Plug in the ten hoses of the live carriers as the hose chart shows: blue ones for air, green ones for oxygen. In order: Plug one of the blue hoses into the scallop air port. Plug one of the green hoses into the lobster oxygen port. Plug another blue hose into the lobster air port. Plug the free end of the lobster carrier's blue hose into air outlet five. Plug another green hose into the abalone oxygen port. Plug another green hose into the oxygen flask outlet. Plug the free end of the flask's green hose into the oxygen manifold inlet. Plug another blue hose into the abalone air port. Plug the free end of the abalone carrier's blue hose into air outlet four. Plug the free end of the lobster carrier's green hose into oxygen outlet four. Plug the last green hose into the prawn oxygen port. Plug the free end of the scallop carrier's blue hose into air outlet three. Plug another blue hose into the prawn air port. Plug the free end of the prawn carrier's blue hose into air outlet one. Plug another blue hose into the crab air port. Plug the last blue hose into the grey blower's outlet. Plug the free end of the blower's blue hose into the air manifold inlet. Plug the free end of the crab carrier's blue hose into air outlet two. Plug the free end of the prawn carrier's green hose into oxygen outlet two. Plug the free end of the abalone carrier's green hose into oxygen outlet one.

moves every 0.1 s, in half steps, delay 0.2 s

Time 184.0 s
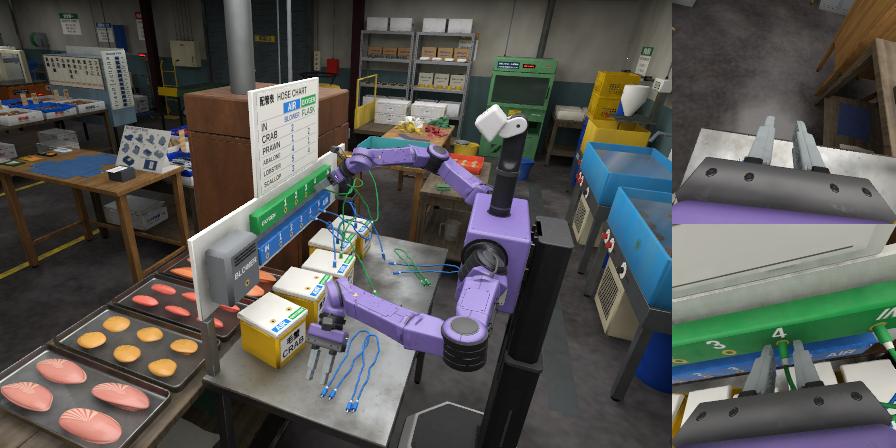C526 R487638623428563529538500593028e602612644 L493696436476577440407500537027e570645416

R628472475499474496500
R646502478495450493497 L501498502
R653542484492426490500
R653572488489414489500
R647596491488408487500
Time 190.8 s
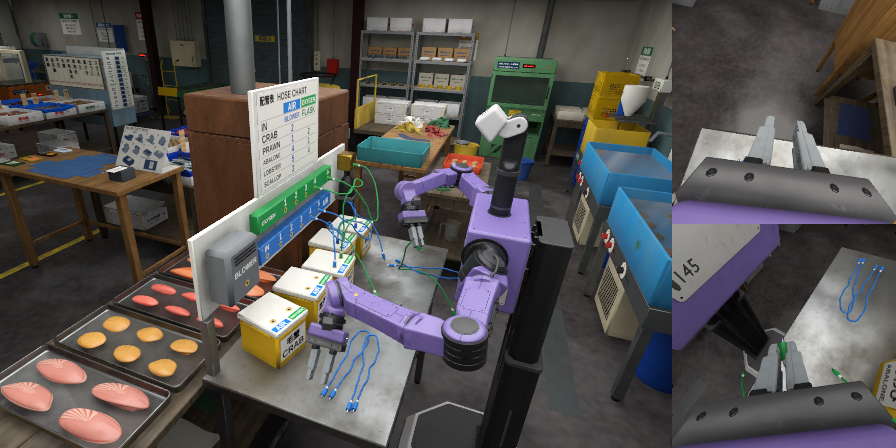C526 R580673576517571432405494470012e635635667 L493696436476577440407500537027e570645416

R474348413504494509500
R476346415506494509500
R478346414506494509500
R480346413506492509500
R482348412506492509500
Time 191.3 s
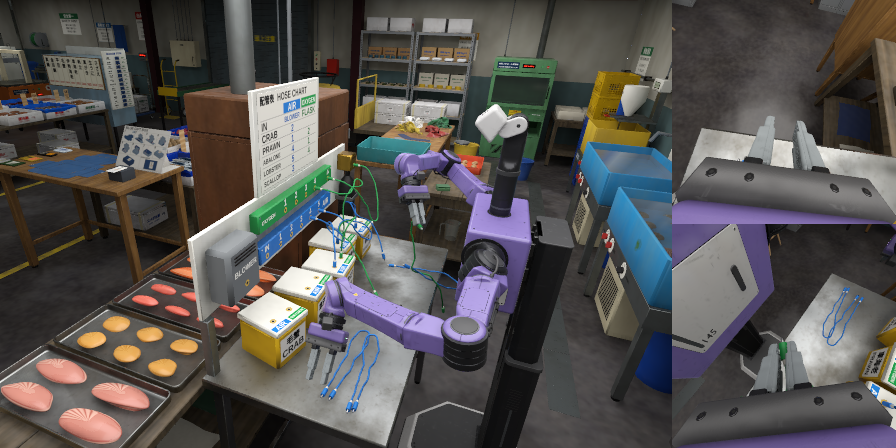C526 R574643560516575436407490465012e617620658 L493696436476577440407500537027e570645416

R483350414506492510500
R484356416506494510500
R486368422506494510500
R484384429504494509500
R472420442504494509500
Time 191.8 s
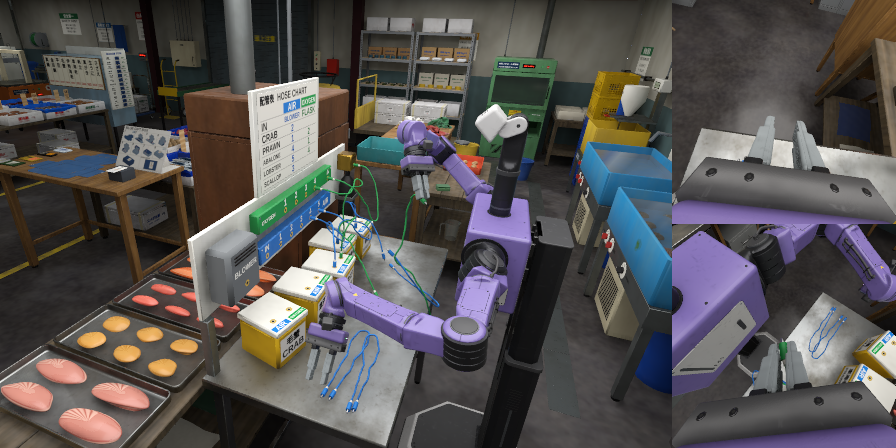C526 R570613543514580441409487460012e606602640 L493696436476577440407500537027e570645416

R456462460506494509500
R434516481511488517500
R416560501519482525500
R402596518527474535500
R391616529533470540500e479508474
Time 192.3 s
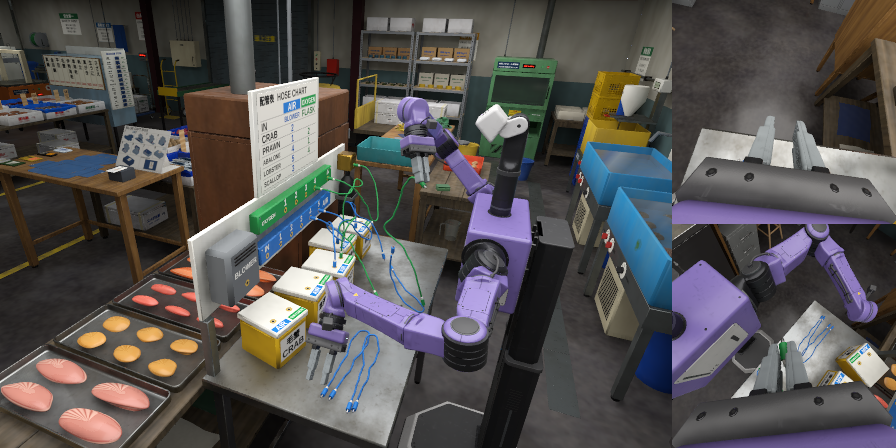C526 R564599532512583445412483455012e601592622 L493696436476577440407500537027e570645416

R383626536538466545500e479510474
R376630539539464549500e478512477
R373630542540462551500
R371628543540462551500
R372626545540462551500
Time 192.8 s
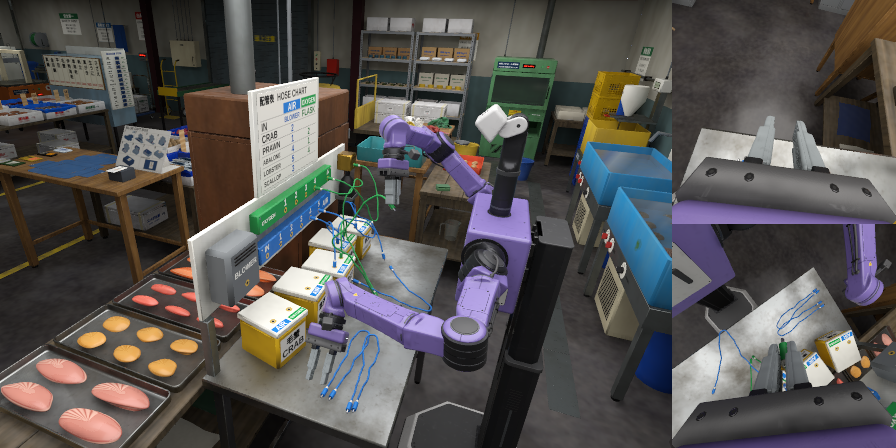C526 R543620537498594465430474434012e597594617 L493696436476577440407500537027e570645416

R370626546541462548500
R372624545539462549500
R371624543539464549500
R373624542540464551500
R376626541540462551500
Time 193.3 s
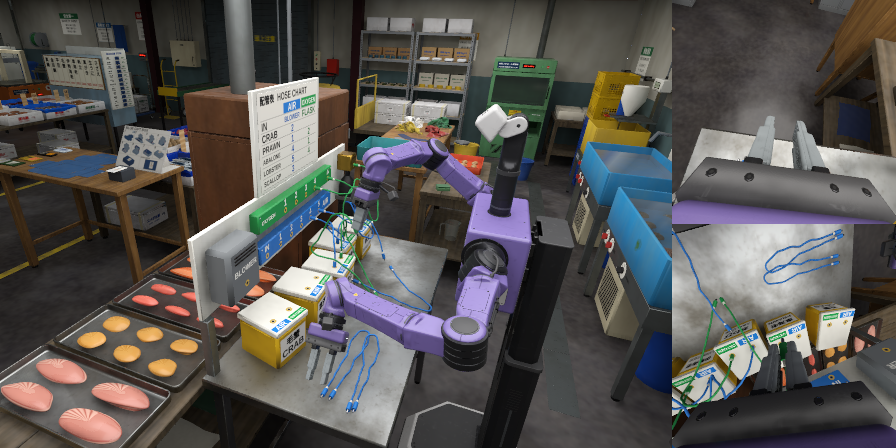C526 R518646545473595487459476412012e590600613 L493696436476577440407500537027e570645416

R388624537537464550500
R404618530535466544500
R433596521527472535500
R460572512519480525500
R483542507510488515500
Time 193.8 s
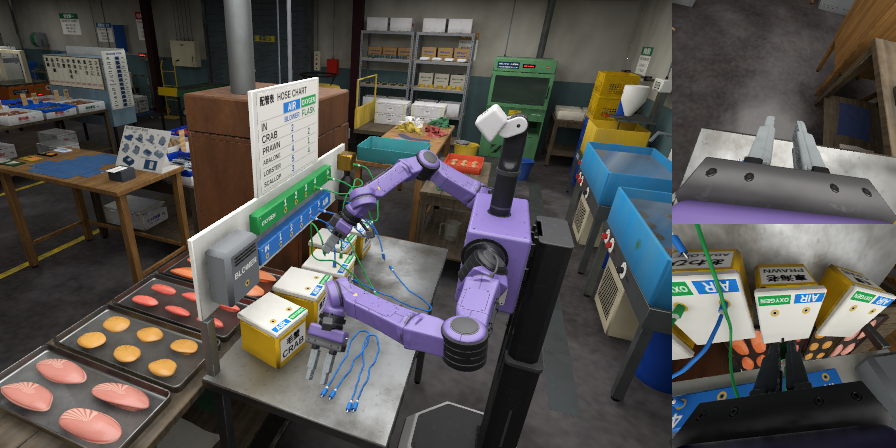C526 R494670553445583501487492401012e583610611 L493696436476577440407500537027e570645416

hold
hold
hold
R500502500
hold
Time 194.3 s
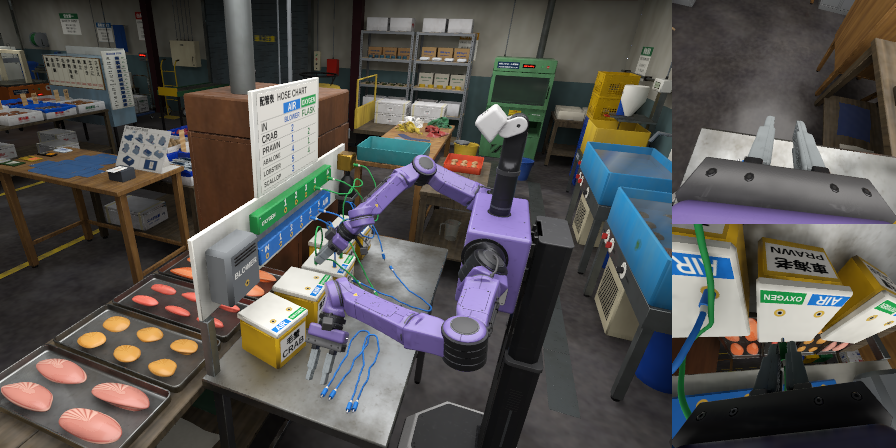C526 R489679554435576502497500400012e581614610 L493696436476577440407500537027e570645416

hold
hold
R500516500
R500532500501500502500
R502552499500500504500
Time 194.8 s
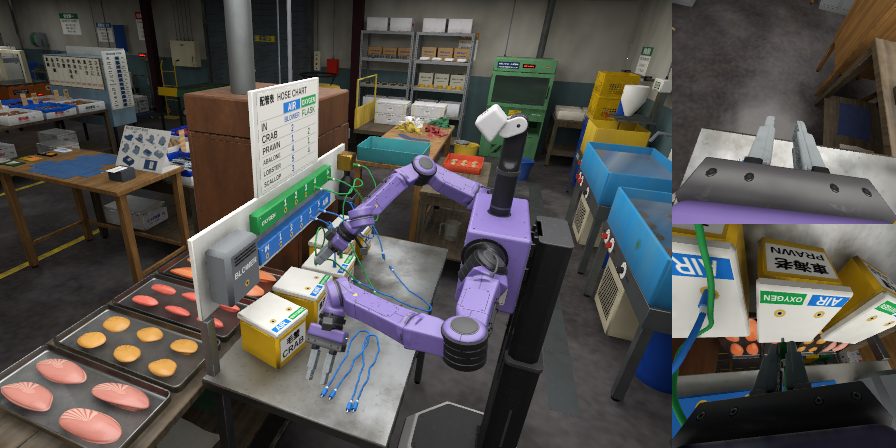C526 R489680554435576502497500400012e581614610 L493696436476577440407500537027e570645416

R502560499
R502554499
R500542500
R500528500
R498520501
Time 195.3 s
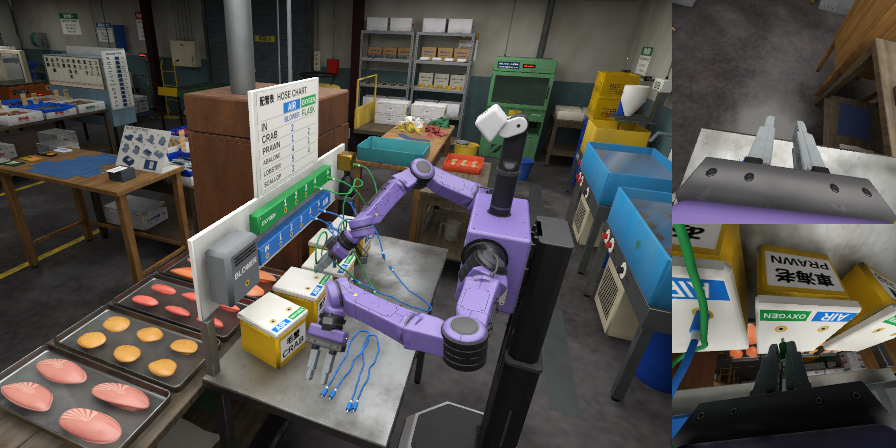C526 R489688554434575502497500400012e580618610 L493696436476577440407500537027e570645416

hold
hold
hold
hold
R498514501
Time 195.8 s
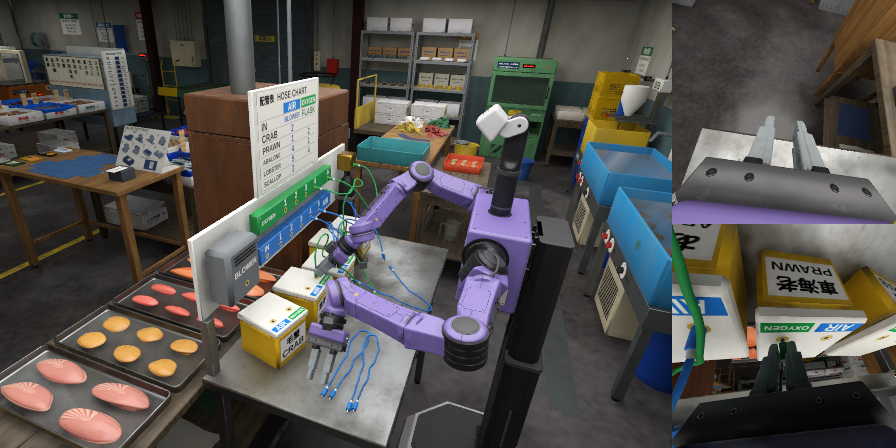C526 R489692554433575502497500400012e579620609 L493696436476577440407500537027e570645416

R498520501
R496526501
R496528501
hold
hold
R500508500
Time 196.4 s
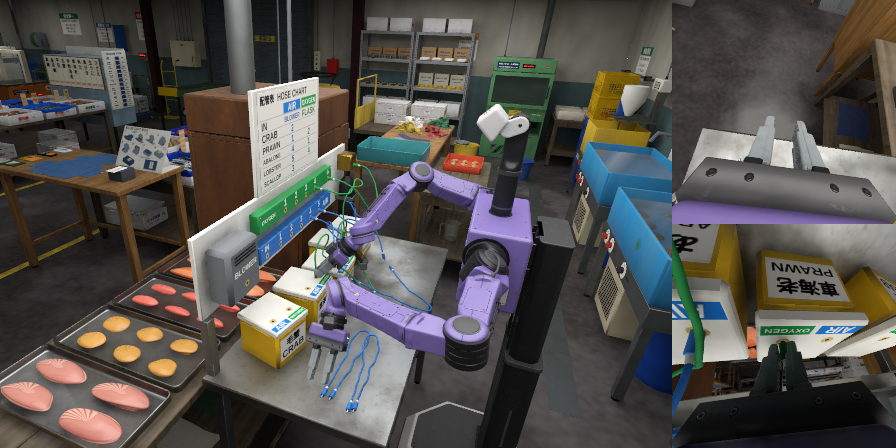C526 R489693554433574502497500400012e579620609 L493696436476577440407500537027e570645416

R502498499
R502496499
hold
hold
hold
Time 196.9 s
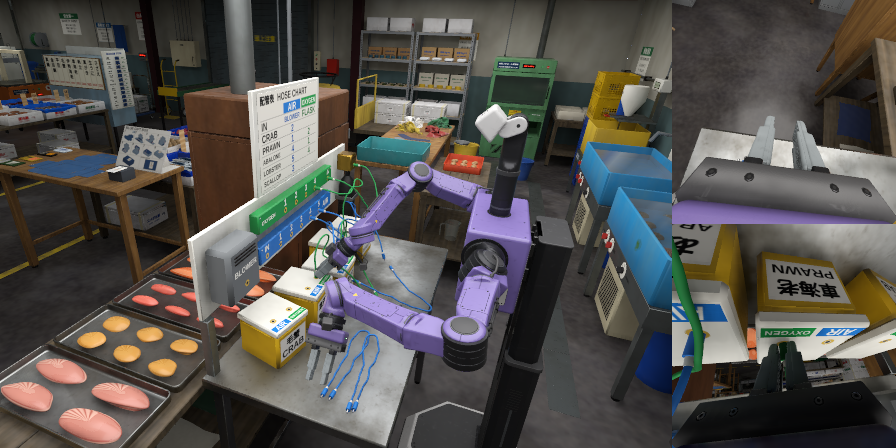C526 R489693554434575502497500400012e579620609 L493696436476577440407500537027e570645416

hold
hold
R502496499501500502516
hold
hold
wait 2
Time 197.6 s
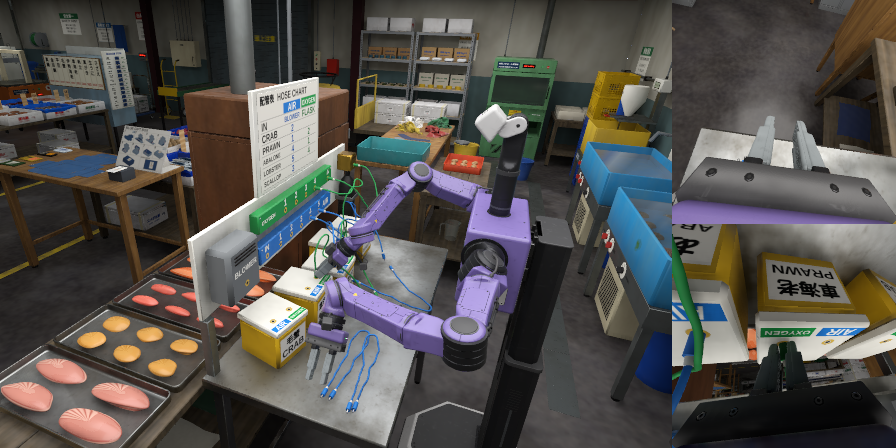C526 R489693554434575502497500400012e579620609 L493696436476577440407500537027e570645416

hold
hold
hold
R507494501
R520480501
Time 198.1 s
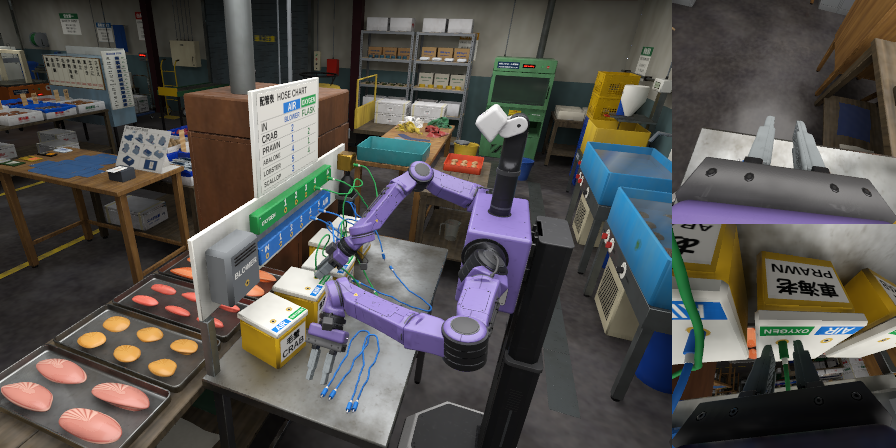C526 R489692554433575502497500400028e579620609 L493696436476577440407500537027e570645416

R542458503
R569434507
R595418518499502498500
R617414533498506494500
R632420550496512491500
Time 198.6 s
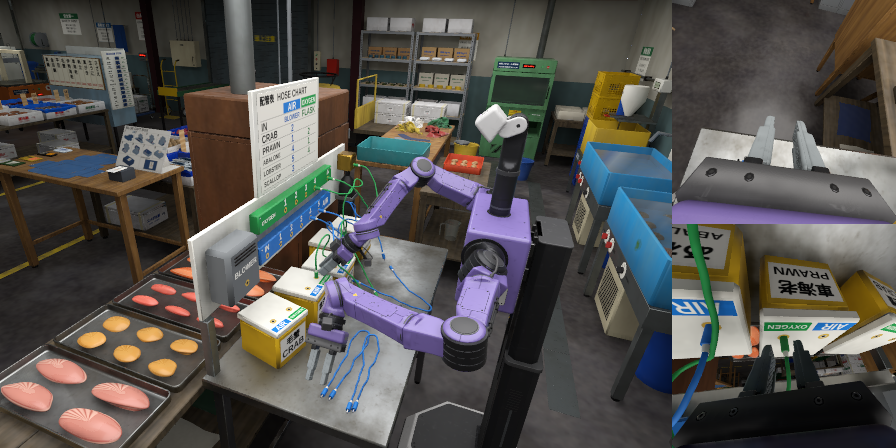C526 R494688554433575502497500400028e582615612 L493696436476577440407500537027e570645416

R639432567495520487500
R640446582493526483500
R638462598490530480500
R631480611489534478500
R623498623488536477500
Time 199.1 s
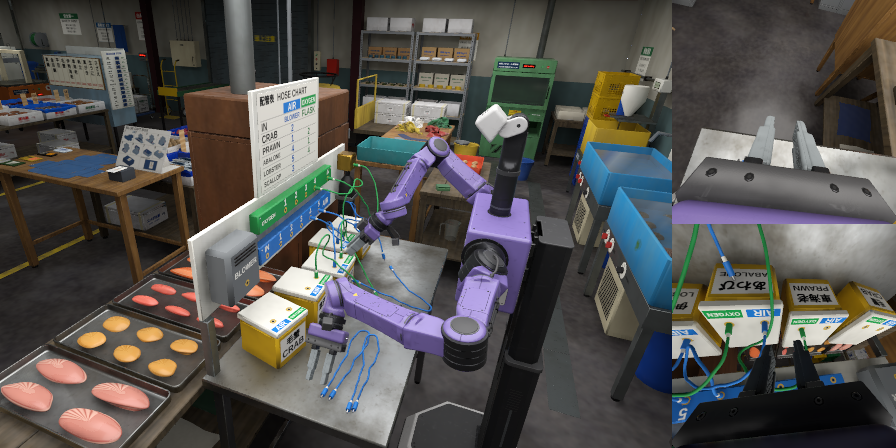C526 R519672564437578505488498401028e597599626 L493696436476577440407500537027e570645416

R610518635490540474500
R598538642489540472500
R582554644487542473500
R565570646487540473500
R549582644488540475500
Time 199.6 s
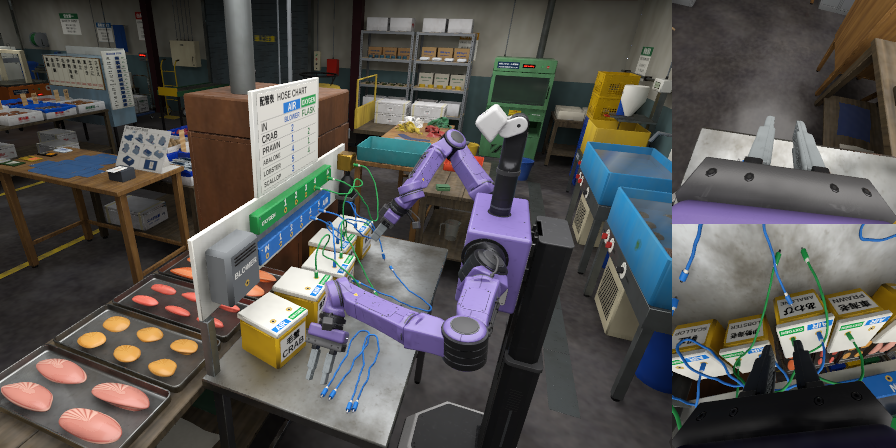C526 R542672588452587512464493407028e617598645 L493696436476577440407500537027e570645416

R536594643490540474500
R524602639490538476500e534564547
R511610634490538476500e517564538
R501614627491536478500
R492618620491536478500
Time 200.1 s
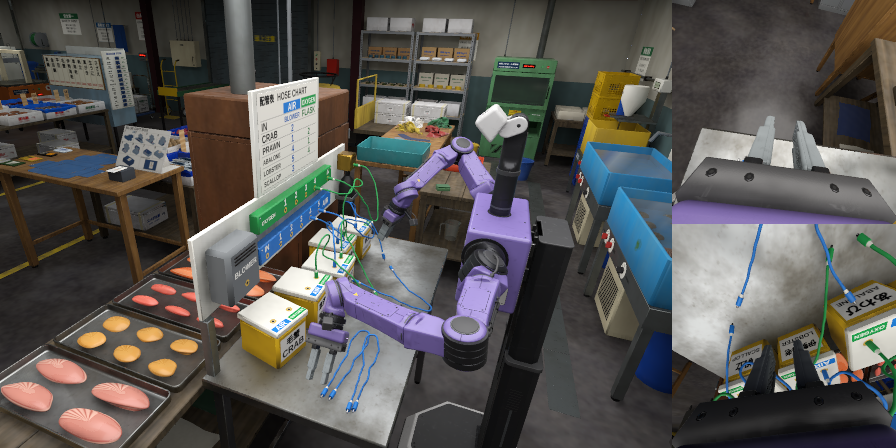C526 R552687616471595514440494420028e630608658 L493696436476577440407500537027e570645416

R488608600493532481500
R489588574493526483500
R492558544496518489500
R496532523
hold
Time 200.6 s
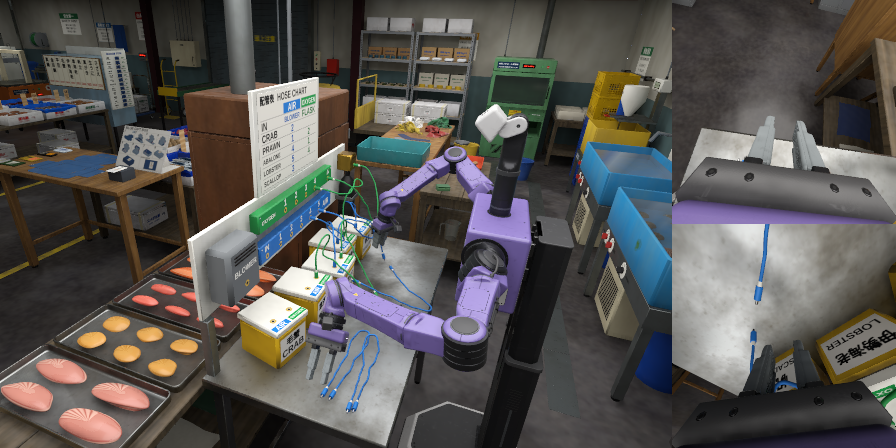C526 R551709637488598513423499436028e627619662 L493696437476577440407500537027e570645416

R501504502
hold
hold
hold
R509500507
R521500515
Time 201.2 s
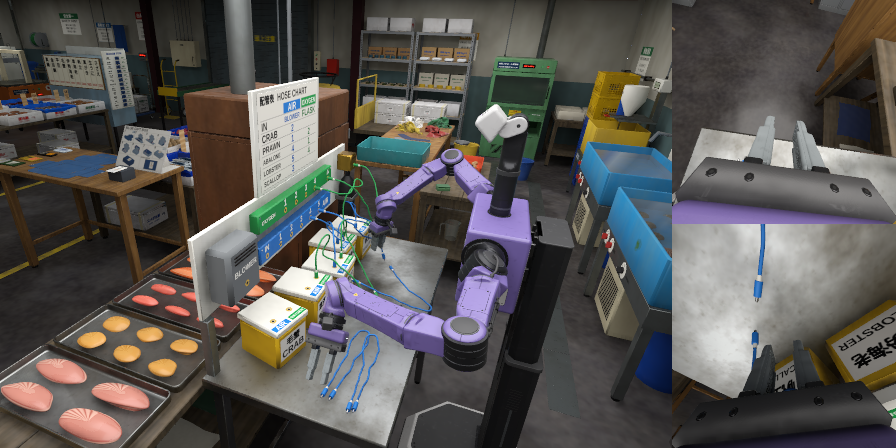C526 R550713640491599512420500440028e625621662 L493696436476577440407500537027e570645416

R540500529
R552500539
R551498540
R541500533
R525500518
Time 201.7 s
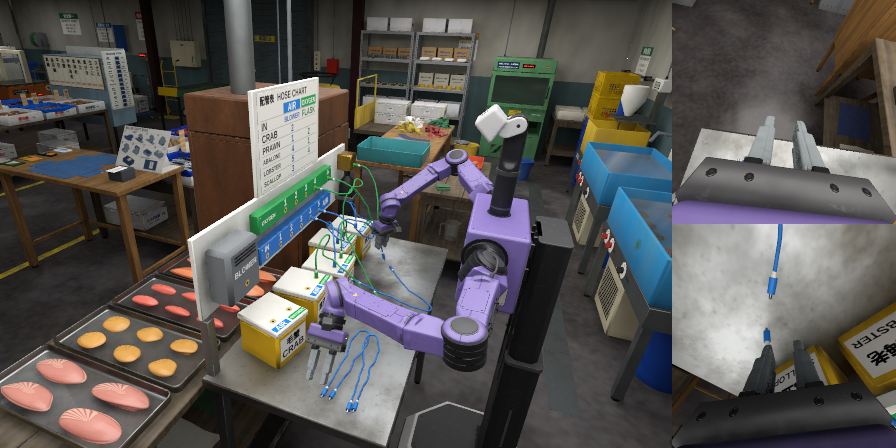C526 R556713645491599512420500440028e631621664 L493696436476577440407500537027e570645416

R512500508
hold
hold
hold
R507512495
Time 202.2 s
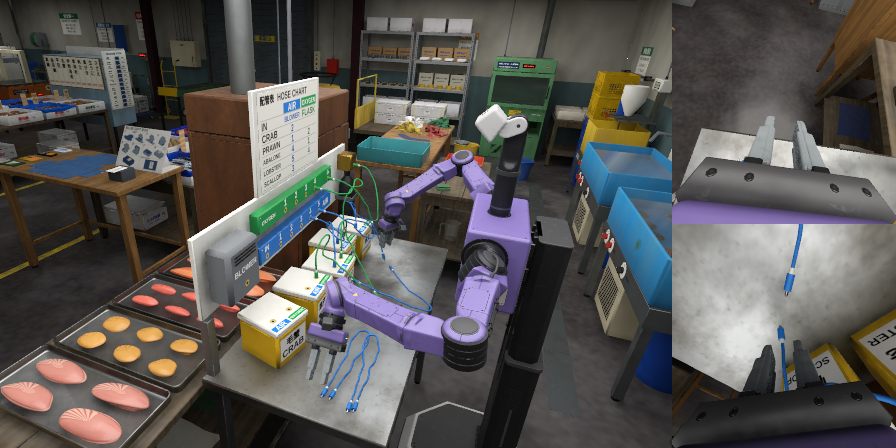C526 R560713648491599512420500440028e638623665 L493696436476577440407500537027e570645416

R512528491501500502500
R519552488503500503500
R518568491507500506500
R508566503507500506500
R495556515
R486538523
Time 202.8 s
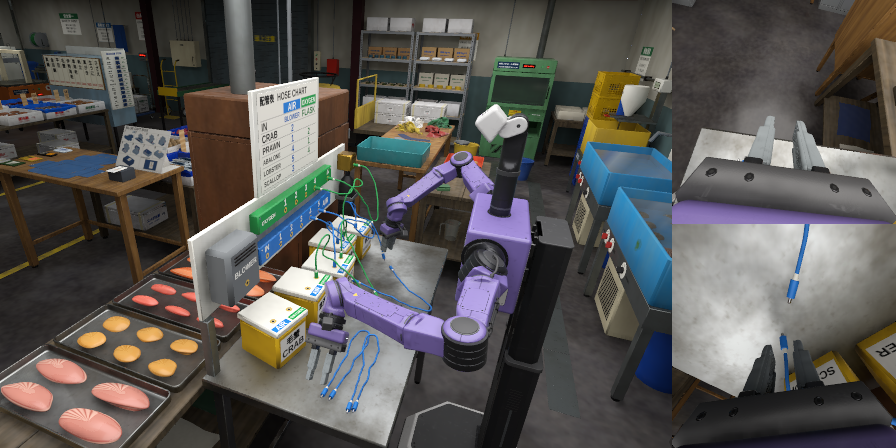C526 R563719646490599514420500440028e637625666 L493696436476577440407500537027e570645416

R482524525501498502500
R487512516
hold
R499502503
hold
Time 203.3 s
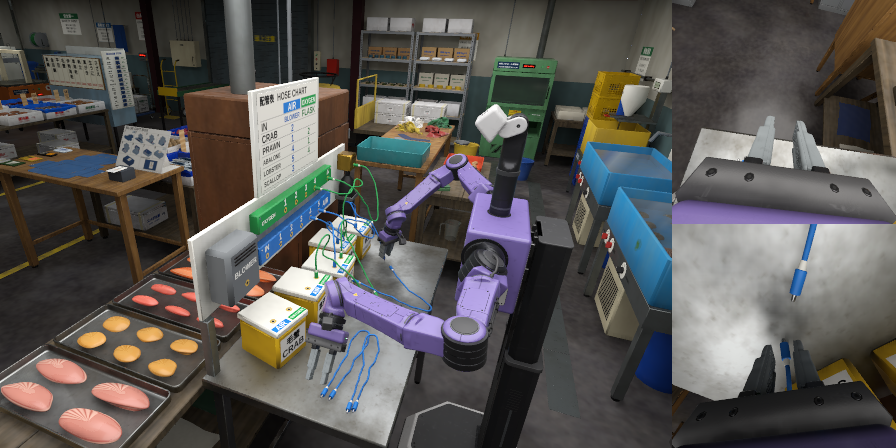C526 R561727650488598516421500439028e633627666 L493696436476577440407500537027e570645416

R500500500500500500472
hold
hold
R500500500
hold
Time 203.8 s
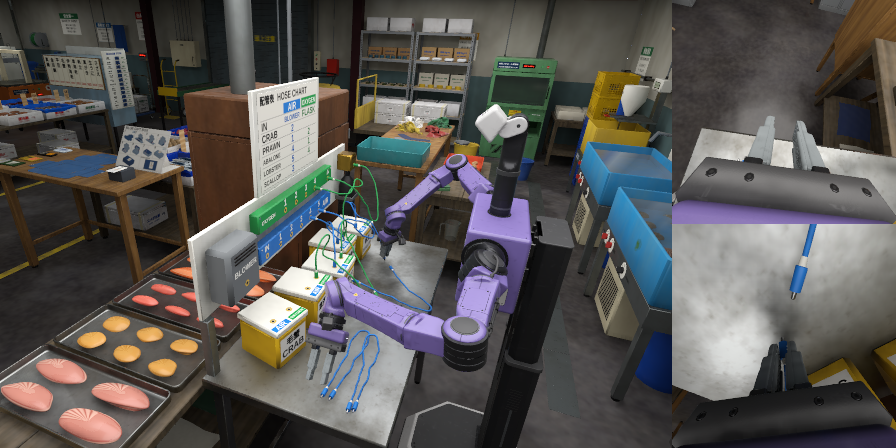C526 R560727650488598516421500439011e633627666 L493696436476577440407500537027e570645416

hold
R500480500
R500456496
R506418478
R514388454
R515368429e534458493
R514362412500502500500
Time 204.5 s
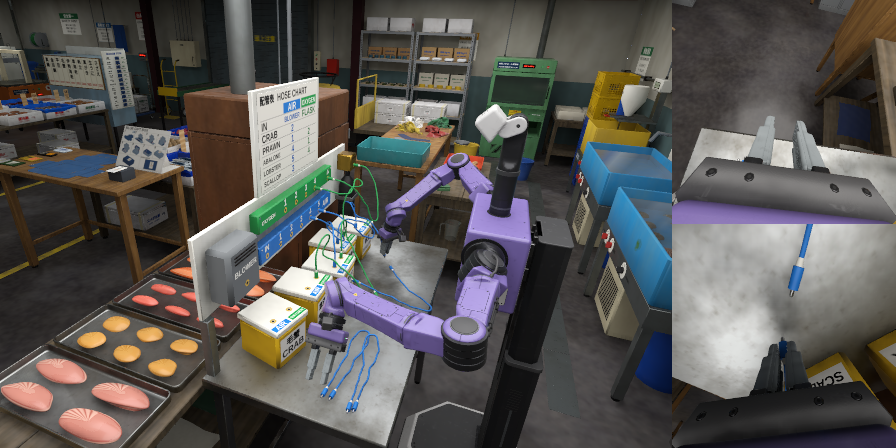C526 R561722649487598516421499439011e636625666 L493696436476577440407500537027e570645416

R507366400498506501500
R500370392494512502500
R486376385486530508500
R476384380474548517500
R462396384467566524500
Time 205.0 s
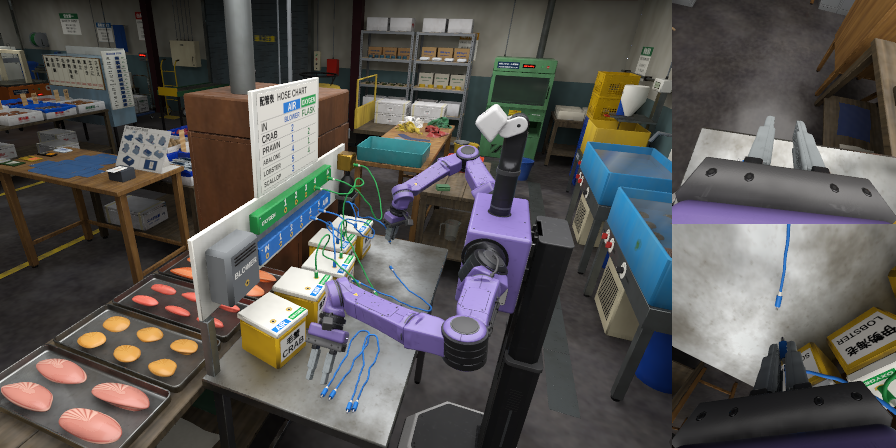C526 R562696633486598515419498441011e640616663 L493696436476577440407500537027e570645416

R452410392462574528500
R443424402458580530500
R436438411457580532500
R431448420457582532500
R425456427457582532500
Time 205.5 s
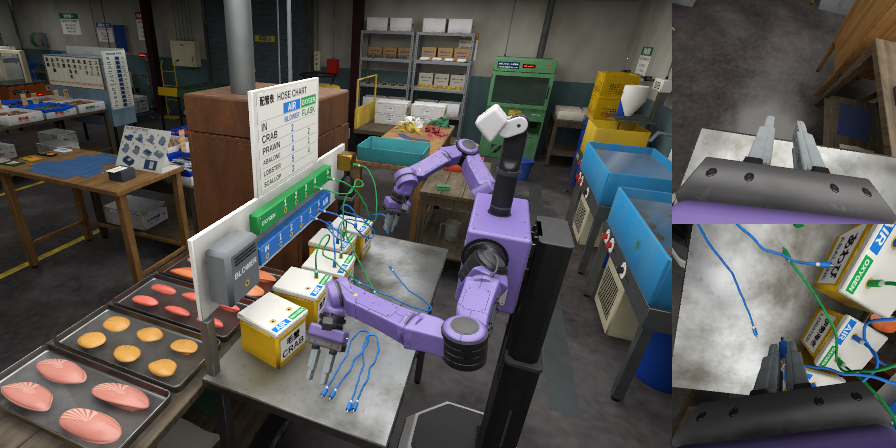C526 R555676611476597504405477480011e635609660 L493696436476577440407500537027e570645416

R420464435457582532500
R415470439457582532500
R412476447459582532500
R407482451459582532500
R403486457460580533500
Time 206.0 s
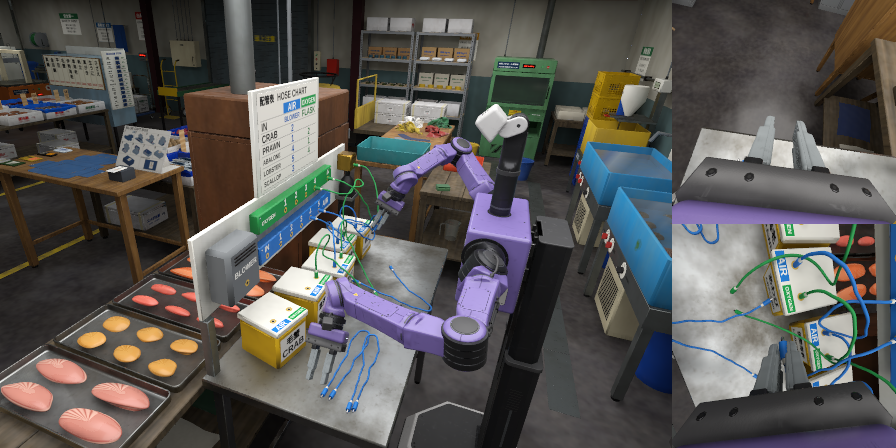C526 R541667597456590497418461541011e626607656 L493696436476577440407500537027e570645416

R399492463460580533500
R394496472460582533500
R390500477458582534500
R384504484458582534500
R378508491460582533500
